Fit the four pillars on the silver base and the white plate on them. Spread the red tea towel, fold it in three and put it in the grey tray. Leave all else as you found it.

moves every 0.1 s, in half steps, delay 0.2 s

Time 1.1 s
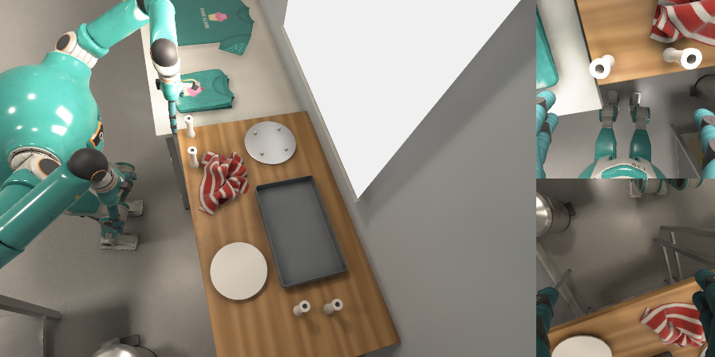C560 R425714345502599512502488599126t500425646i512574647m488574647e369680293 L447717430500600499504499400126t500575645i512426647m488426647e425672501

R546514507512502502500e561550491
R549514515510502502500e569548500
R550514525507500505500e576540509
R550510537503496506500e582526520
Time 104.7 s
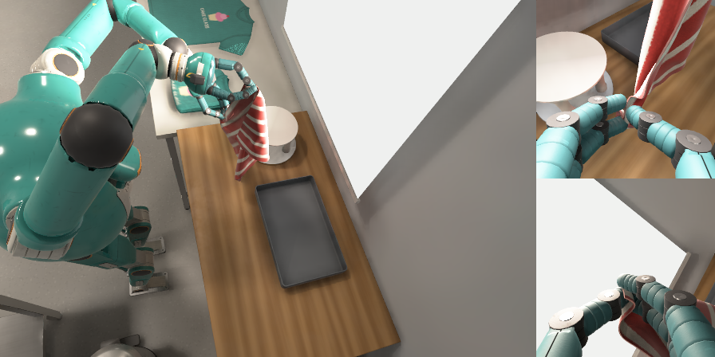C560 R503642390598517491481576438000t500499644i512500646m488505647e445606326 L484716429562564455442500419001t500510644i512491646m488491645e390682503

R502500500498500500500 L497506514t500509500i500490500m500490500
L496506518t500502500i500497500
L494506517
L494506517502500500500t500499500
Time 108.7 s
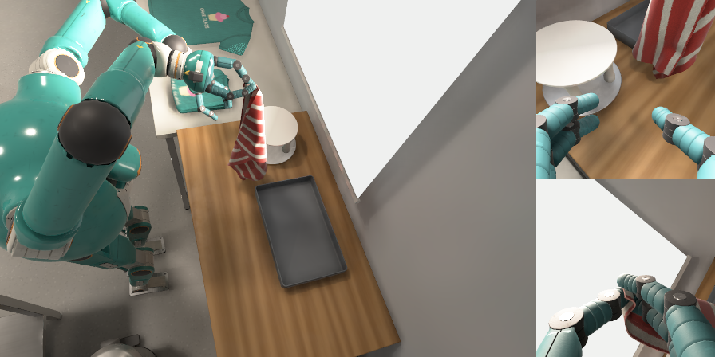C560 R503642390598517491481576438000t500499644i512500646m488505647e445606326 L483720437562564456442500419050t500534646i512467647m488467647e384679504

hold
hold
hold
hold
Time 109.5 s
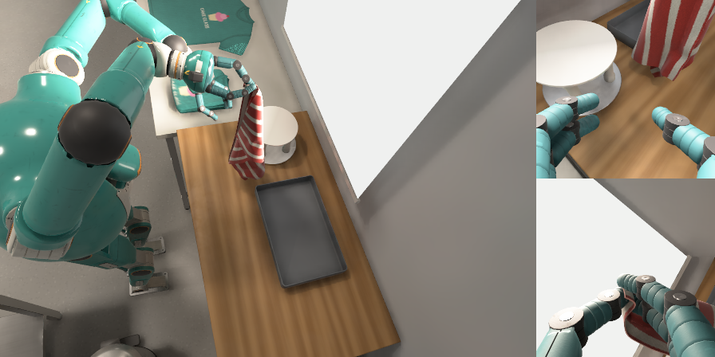C560 R503642390598517491481576438000t500499644i512500646m488505647e445606326 L483720437562564456442500419050t500534646i512467647m488467647e384679504

hold
hold
hold
hold
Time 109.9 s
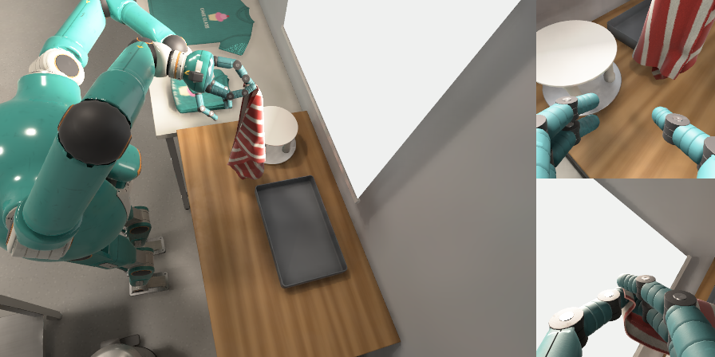C560 R503642390598517491481576438000t500499644i512500646m488505647e445606326 L483720437562564456442500419050t500534646i512467647m488467647e384679504

hold
hold
hold
hold
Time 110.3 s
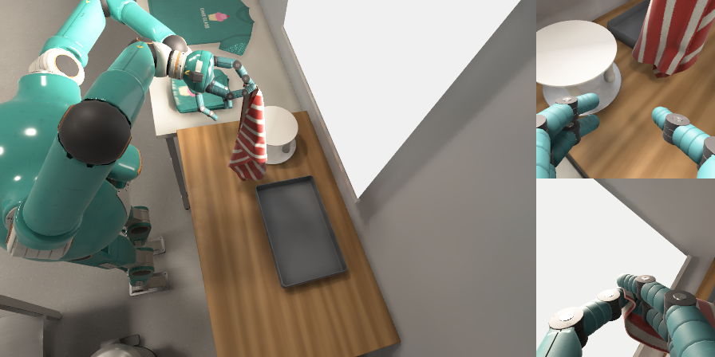C560 R503642390598517491481576438000t500499644i512500646m488505647e445606326 L483720437562564456442500419050t500534646i512467647m488467647e384679504

hold
hold
hold
hold
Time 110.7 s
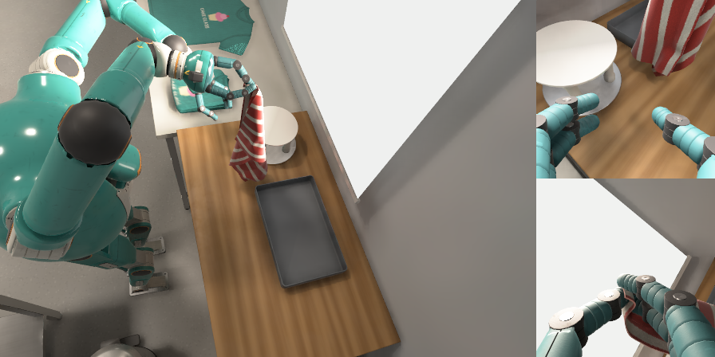C560 R503642390598517491481576438000t500499644i512500646m488505647e445606326 L483720437562564456442500419050t500534646i512467647m488467647e384679504

hold
hold
hold
hold
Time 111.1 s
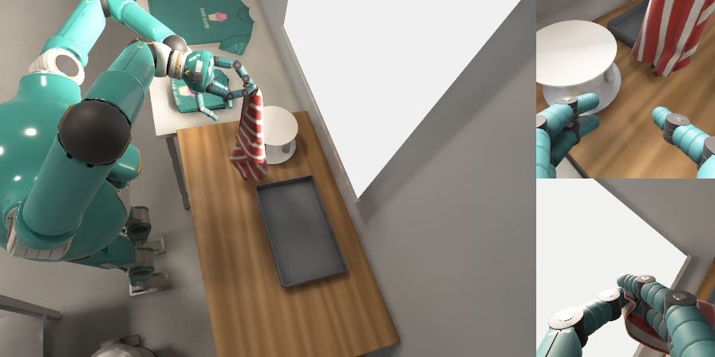C560 R503642390598517491481576438000t500499644i512500646m488505647e445606326 L483720437562564456442500419050t500534646i512467647m488467647e384679504

hold
hold
hold
hold
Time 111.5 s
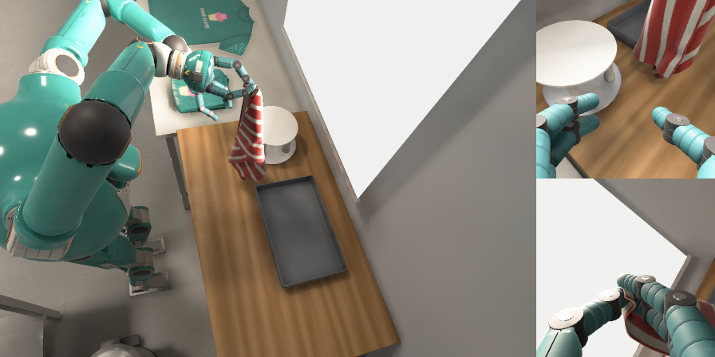C560 R503642390598517491481576438000t500499644i512500646m488505647e445606326 L483720437562564456442500419050t500534646i512467647m488467647e384679504

hold
hold
hold
hold
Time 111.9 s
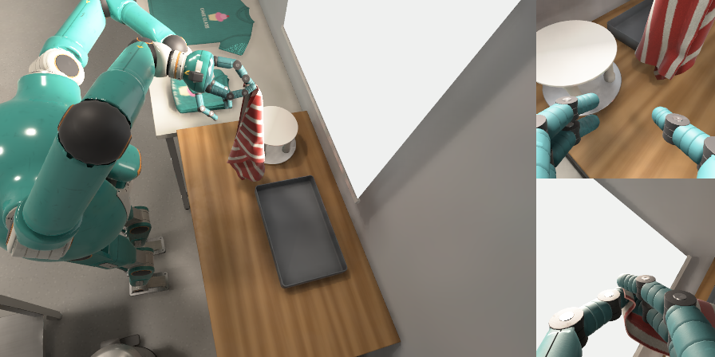C560 R503642390598517491481576438000t500499644i512500646m488505647e445606326 L483720437562565456442500419050t500534646i512467647m488467647e384679504

hold
hold
hold
hold
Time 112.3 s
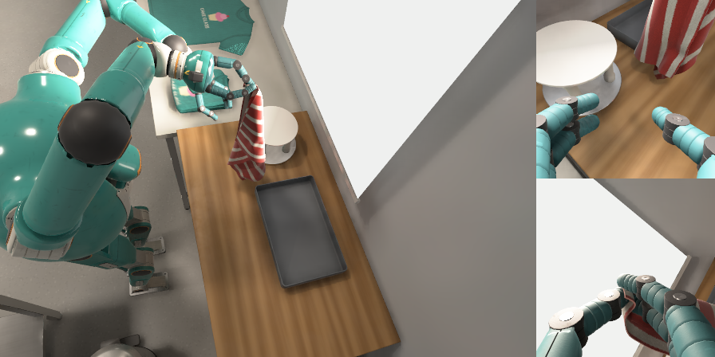C560 R503642390598517491481576438000t500499644i512500646m488505647e445606326 L483720437562564456442500419050t500534646i512467647m488467647e384679504

hold
hold
hold
hold
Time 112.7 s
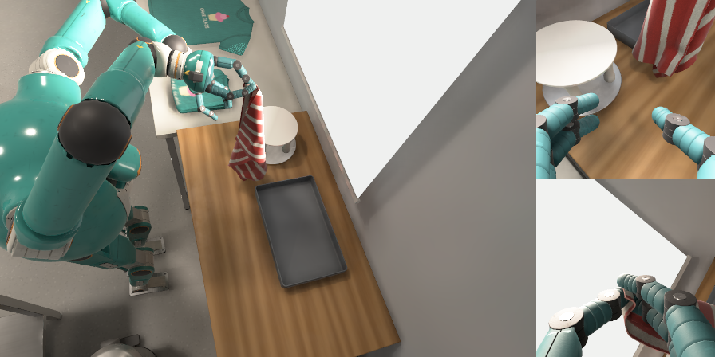C560 R503642390598517491481576438000t500499644i512500646m488505647e445606326 L483720437562565456442500419050t500534646i512467647m488467647e384679504

hold
hold
hold
hold
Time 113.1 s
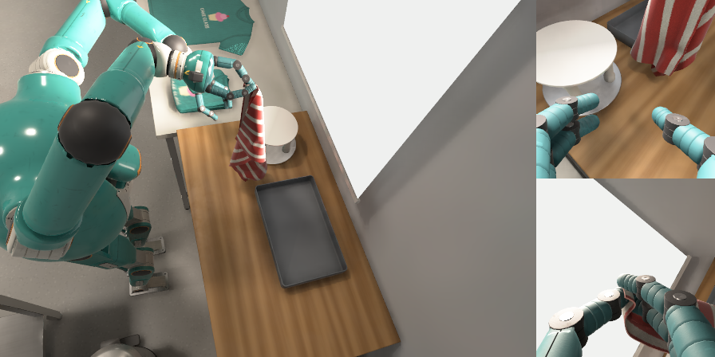C560 R503642390598517491481576438000t500499644i512500646m488505647e445606326 L483720437562564456442500419050t500534646i512467647m488467647e384679504

hold
hold
hold
hold
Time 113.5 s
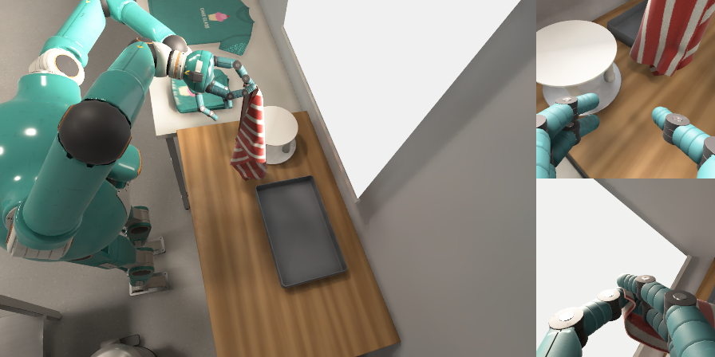C560 R503642390598517491481576438000t500499644i512500646m488505647e445606326 L483720437562564456442500419050t500534646i512467647m488467647e384679504

hold
hold
hold
hold
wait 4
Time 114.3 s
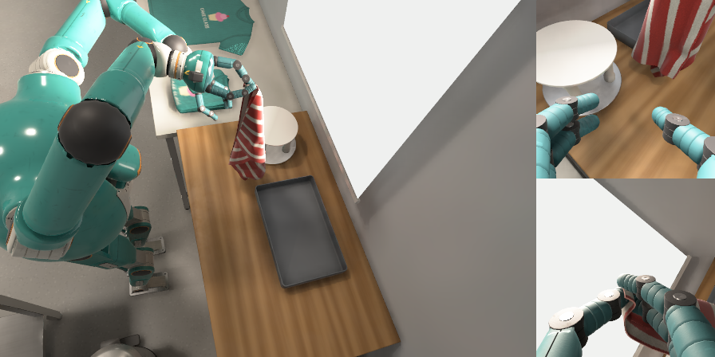C560 R503642390598517491481576438000t500499644i512500646m488505647e445606326 L483720437562564456442500419050t500534646i512467647m488467647e384679504

hold
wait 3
L503518484495496493500t500495500i500505500m500505500
L507538467493492486500
L508556449488490481500t500495500i500505500m500506500e506600489
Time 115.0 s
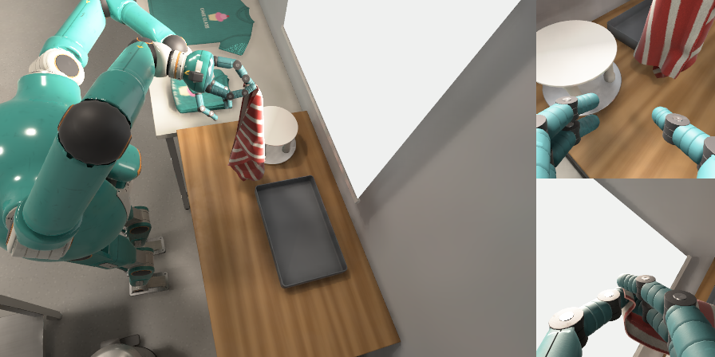C560 R503642390598517491481576438000t500499644i512500646m488505647e445606326 L483720437562565456442500419050t500534646i512467647m488467647e384679504

L510564439487488475500t500498500i500501500m500502500e498662471
L513572435486486471500t500492498i500506499m500506499e485698444
L515574436484482470500t500498500i500501500m500502500
L517568436484482470500t500493498i500506499m500506498e460682388
